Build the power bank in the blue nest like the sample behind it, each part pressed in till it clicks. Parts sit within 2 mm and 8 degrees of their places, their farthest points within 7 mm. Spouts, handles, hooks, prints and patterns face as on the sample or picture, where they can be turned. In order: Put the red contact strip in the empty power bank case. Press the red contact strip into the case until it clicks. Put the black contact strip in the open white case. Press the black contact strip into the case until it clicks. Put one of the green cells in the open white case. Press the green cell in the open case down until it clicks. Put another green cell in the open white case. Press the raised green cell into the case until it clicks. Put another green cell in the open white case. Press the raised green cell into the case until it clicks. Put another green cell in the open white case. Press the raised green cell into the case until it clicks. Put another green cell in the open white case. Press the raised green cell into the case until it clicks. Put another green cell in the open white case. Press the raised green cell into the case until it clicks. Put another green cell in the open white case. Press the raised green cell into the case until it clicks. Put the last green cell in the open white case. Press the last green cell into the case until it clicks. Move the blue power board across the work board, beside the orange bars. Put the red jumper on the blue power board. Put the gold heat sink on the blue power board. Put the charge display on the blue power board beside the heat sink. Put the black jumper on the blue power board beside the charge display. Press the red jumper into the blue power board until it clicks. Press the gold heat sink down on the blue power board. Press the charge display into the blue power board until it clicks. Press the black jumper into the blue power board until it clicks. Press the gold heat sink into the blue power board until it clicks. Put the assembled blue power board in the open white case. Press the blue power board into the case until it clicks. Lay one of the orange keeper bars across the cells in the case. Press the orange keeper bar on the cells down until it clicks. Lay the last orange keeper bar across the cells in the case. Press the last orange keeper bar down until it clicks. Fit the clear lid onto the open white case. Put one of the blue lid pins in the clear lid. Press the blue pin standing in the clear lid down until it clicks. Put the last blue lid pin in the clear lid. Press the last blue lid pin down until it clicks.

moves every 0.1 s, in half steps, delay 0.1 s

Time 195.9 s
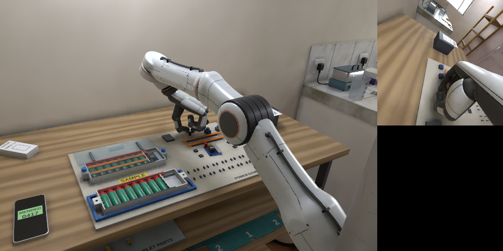C527 R508631493499600499599501516000t524553654i527578657m509562596r486557586l471557577e536570399

Rt501506498m500500496r499501496l500500497
Rm500500496r499501496l500501497
R502494499m500501496l500501497
R501488497
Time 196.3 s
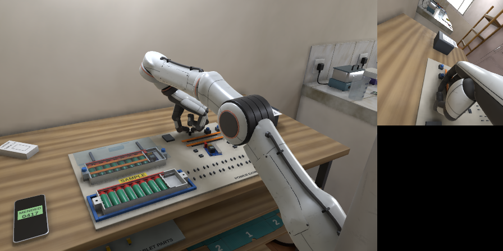C527 R508631494499600499599501516000t525553655i527578657m509562591r486558581l470558574e536570399

R504476492m500502498r500502498l500501499
R510464486503500501500
R519466470506500504500
R526476454506500506500t501506497r499502499
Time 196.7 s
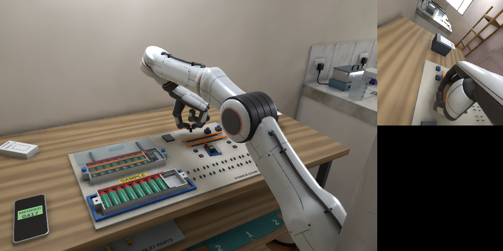C527 R509625492499600501599501516000t525553655i527578657m509564589r486560580l469559572e537567397

R530482447507498508500
R535486438508498510500
R538490429508498510500
R542496421508498510500
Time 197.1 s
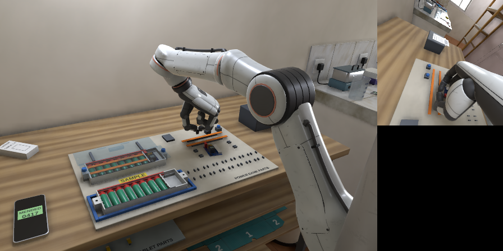C527 R517622478490599508598508518000t525553655i527578657m509564589r485561579l469559572e551545377

R545502418509498512500
R544508422509500512500
R536514436505500509500
R523520458501500504500
